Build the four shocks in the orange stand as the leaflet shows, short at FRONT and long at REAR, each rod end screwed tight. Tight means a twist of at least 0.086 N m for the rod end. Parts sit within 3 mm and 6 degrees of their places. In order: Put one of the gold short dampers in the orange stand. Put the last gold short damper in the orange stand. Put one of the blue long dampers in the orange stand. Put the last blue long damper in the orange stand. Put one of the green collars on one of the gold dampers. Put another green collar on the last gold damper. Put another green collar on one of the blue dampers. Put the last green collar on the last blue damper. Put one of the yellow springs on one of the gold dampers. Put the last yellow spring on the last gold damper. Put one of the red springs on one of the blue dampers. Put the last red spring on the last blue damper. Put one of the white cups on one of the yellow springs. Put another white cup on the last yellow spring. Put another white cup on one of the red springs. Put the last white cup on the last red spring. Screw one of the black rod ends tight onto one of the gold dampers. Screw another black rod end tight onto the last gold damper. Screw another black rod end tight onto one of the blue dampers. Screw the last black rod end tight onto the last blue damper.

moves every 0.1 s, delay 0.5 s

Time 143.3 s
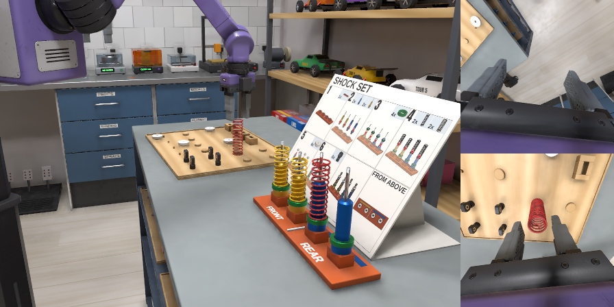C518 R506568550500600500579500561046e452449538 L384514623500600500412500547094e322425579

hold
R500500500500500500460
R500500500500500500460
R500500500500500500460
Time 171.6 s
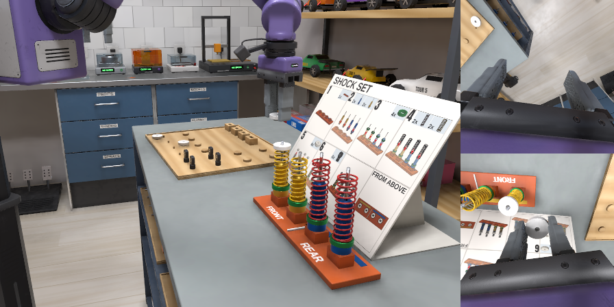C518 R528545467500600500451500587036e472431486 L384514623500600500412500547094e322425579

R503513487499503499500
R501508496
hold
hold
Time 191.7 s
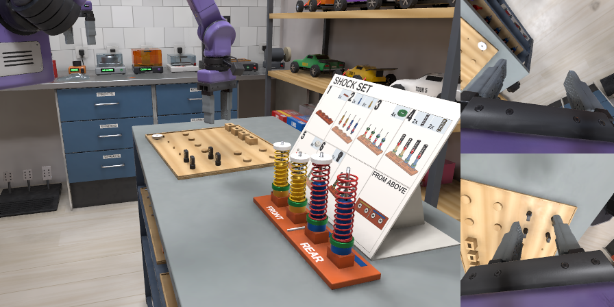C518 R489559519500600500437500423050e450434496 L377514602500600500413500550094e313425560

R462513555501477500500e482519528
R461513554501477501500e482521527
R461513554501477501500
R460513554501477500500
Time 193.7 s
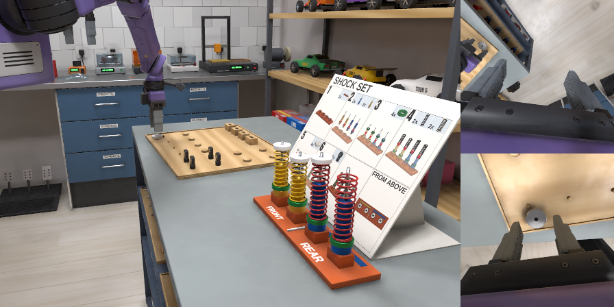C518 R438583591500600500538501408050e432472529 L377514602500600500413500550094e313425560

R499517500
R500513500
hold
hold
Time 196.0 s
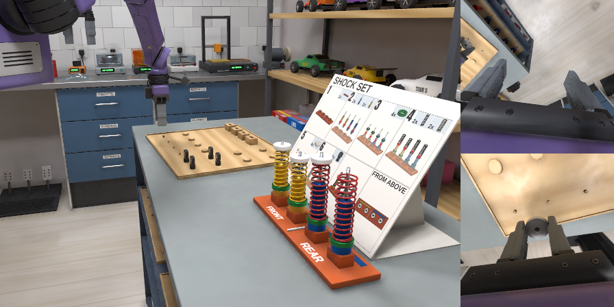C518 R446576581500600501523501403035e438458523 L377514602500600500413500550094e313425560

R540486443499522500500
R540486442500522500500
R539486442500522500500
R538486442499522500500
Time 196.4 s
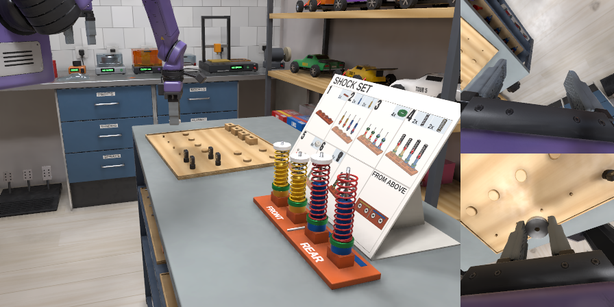C518 R461571562500600501498501400035e444447513 L377514602500600500413500550094e313424560

R537486442499522500500
R536486441499522500500
R536486441499522500500e509487467
R536485441499522500500e507489468
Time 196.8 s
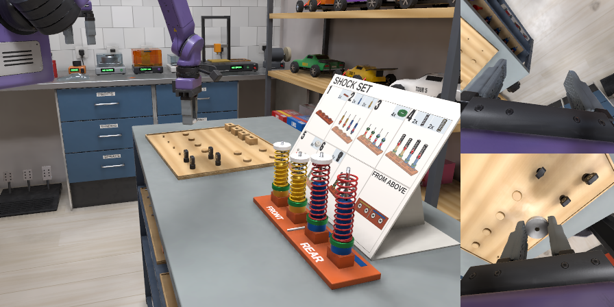C518 R474566542500600501472501404035e451439502 L377514602500600500413500550094e313424560

R535485440499522500500e506491469
R535485440499522500500e506492468
R534486440499522500500e506494469
R534486440499522500500e505495470
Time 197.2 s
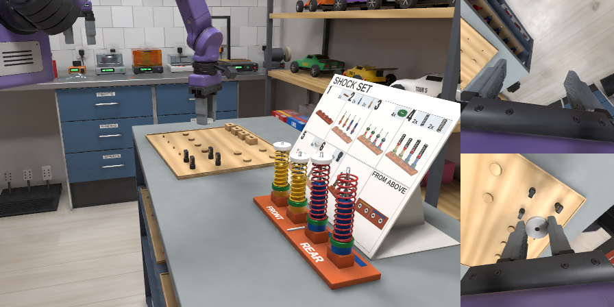C518 R487561522500600501448501415035e456434489 L377514602500600500413500550094e313424560

R533486439499522499500e505497472
R533485439500522499500e505498473
R532485439500522500500
R532485438499521500500
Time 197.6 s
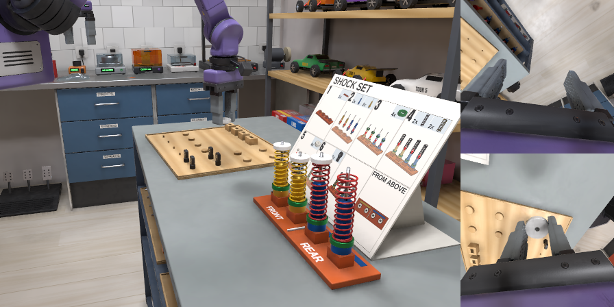C518 R499556502500600501427500431035e458431477 L377514602500600500413500550094e313425560

R531486438499522500500
R531486438499522500500e507506487
R529486437499522500500e509509495
R529485437499522500500e511511497
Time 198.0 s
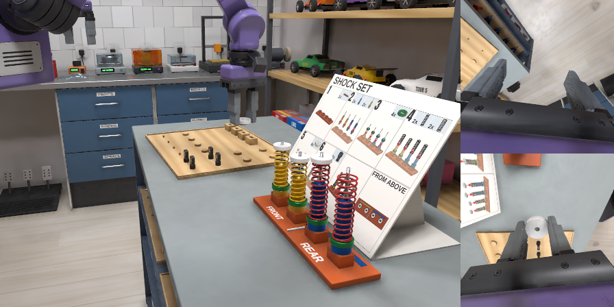C518 R511551481500600501412501453035e460430467 L377514602500600500413500550094e313424560

R528485438499522499500e513513492
R528485438500522499500e516516491
R527486437500521499500e517519487
R527486436500521500500e518522482
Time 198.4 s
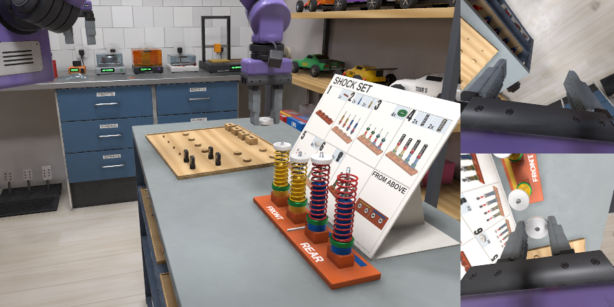C518 R522546459500600501403500478035e463432461 L377514602500600500413500550094e313424560

R526486436499522500500e518524476
R526486436499522500500e519529477
R525487438499521500500e518533475
R523491443500519499500e516536471
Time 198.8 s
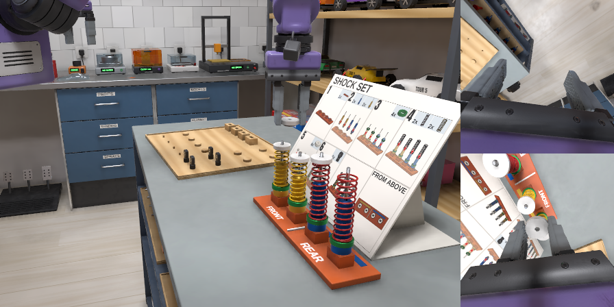C518 R531541438500600501400500504035e468437458 L377514602500600500413500550094e313425560

R517502458500515499500
R510513474500509499500
R504514489
hold
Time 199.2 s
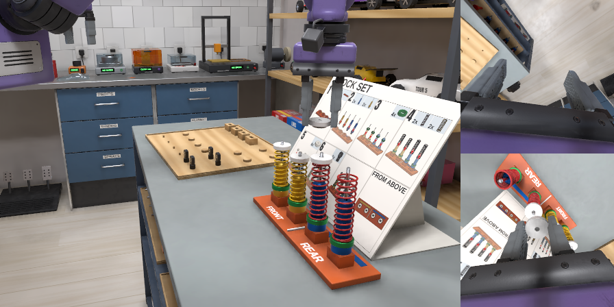C518 R541536416500600500405500530035e474447450 L377514602500600500413500550094e313424560

hold
hold
hold
R500507500
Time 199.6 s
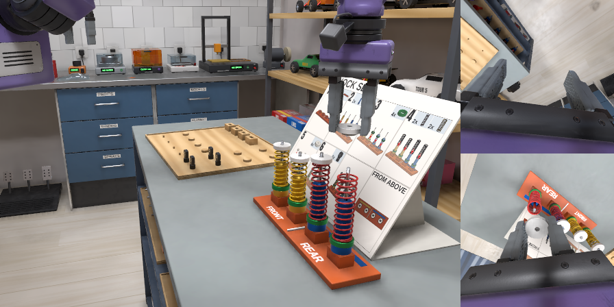C518 R546537402500600501411500545035e478457442 L377514602500600500413500550094e313425560

R501515500
R500523500
R500525500
R500522500
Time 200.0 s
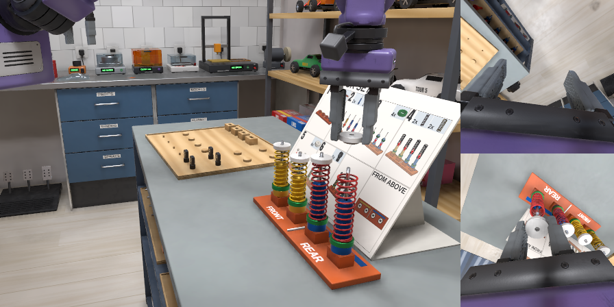C518 R546538401501600500411500545035e478457442 L377514603500600500413500550094e313425560

R500517500
R500514500
R499514501
R499513501
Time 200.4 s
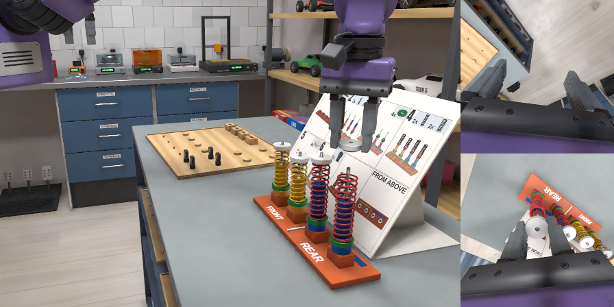C518 R547543401500600500411500545035e479460441 L377514602500600500413500550094e313425560

R500511500
hold
R500503500
hold
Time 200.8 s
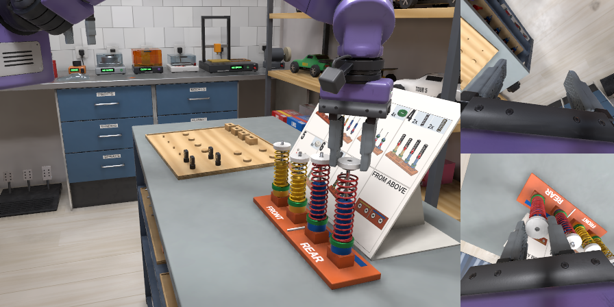C518 R547550401500600500411500545035e480463441 L377514602500600500413500550094e313425560

hold
hold
R500500500500500500515
hold
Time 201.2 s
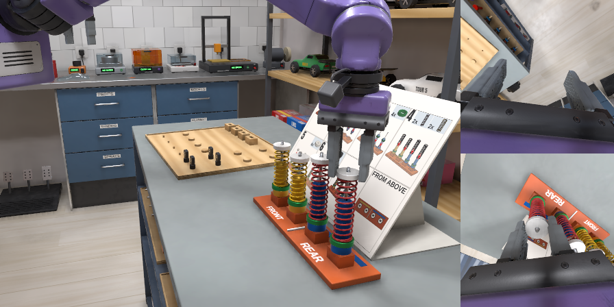C518 R547553401501600500411500545035e480464440 L377514602500600500413500550094e313425560

hold
hold
hold
hold
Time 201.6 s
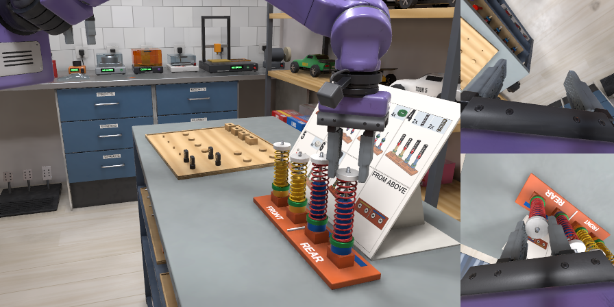C518 R547553402501600500411500545035e480464440 L377514602500600500413500550094e313425560

R500489500
R499478501
R496462509500499500500
R491455519500497500500
R484466536500493500500
R477485550500490501500
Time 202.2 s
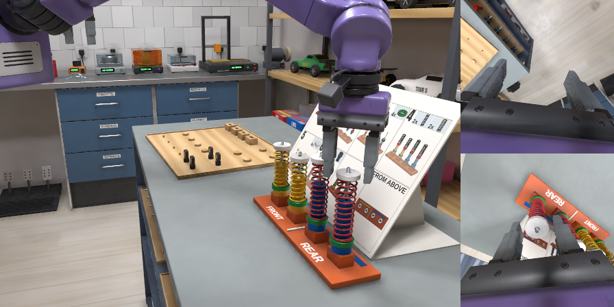C518 R547553401501600500411500545050e480464440 L377514602500600500413500550094e313425560

R473502561500488501500e485466541
R472510564500487501500
R472512564500487501500
R471512564500487501500
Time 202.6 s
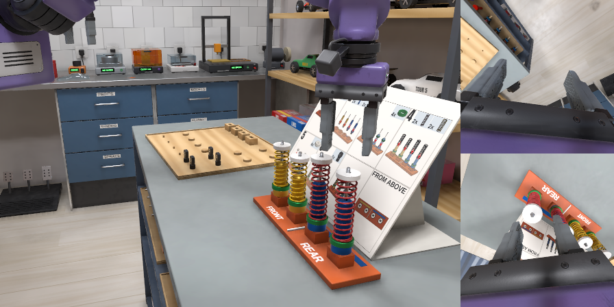C518 R544540407501600500409501542050e476453446 L377514602500600500413500550094e313425560

R471511564500487501500
R471511564500487500500
R472512564500487500500e483487532
R472512563500487500480e483490531
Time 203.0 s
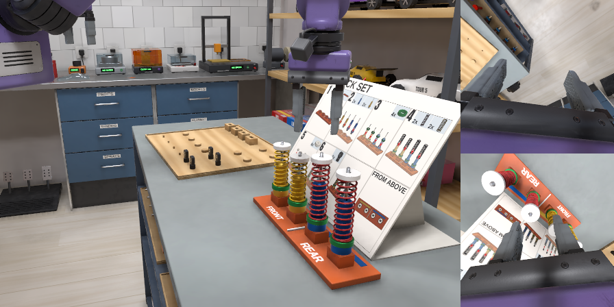C518 R535541428501600500404501529050e471442460 L377514602500600500413500550094e313425560

R472512563500487501500e484492530
R472512563501487501500e484494528
R472511563501487501500
R472511563501487500500
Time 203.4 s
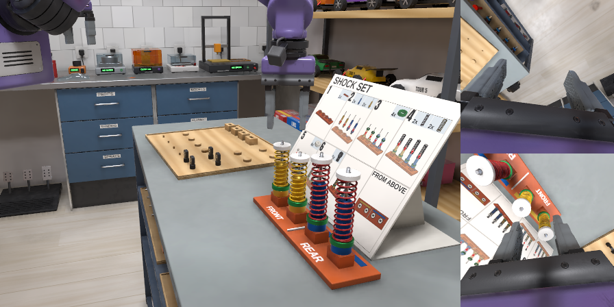C518 R525545450501600500401501513050e465435471 L377514602500600500413500550094e313425560

R472511563500488500500
R472512563500488500500
R472512563500488501500
R472512563501487501500e484506529
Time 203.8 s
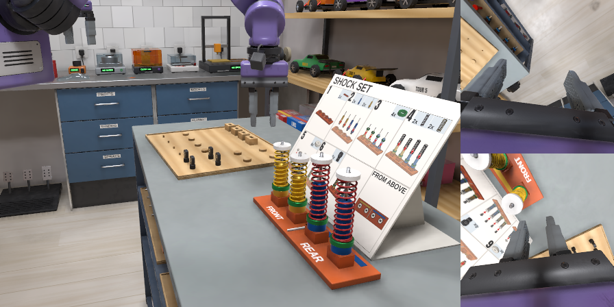C518 R516550472501600500400501498030e459433481 L377514602500600500413500550094e313424560

R472511563501487500500
R473512562501487500500
R474518559501488500500
R477526552501490500500
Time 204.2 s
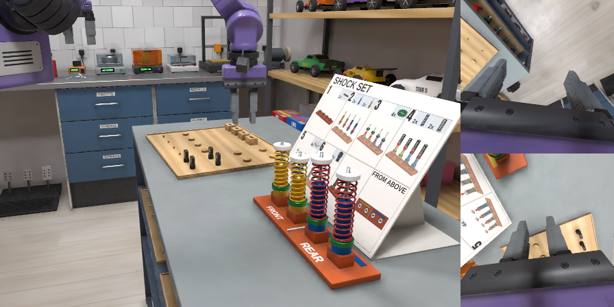C518 R506554494501600499401500483030e453433491 L377514602500600500413500550094e313424560

R484538536501493500500
R492547519
R498546506
R501538501
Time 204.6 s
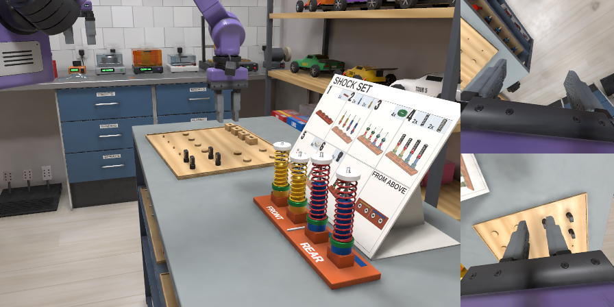C518 R497558515501600500405500468030e447437501 L377514602500600500413500550094e313424560

R501522499500500500500e509517506
R500510499e503508504
Re500503502
hold
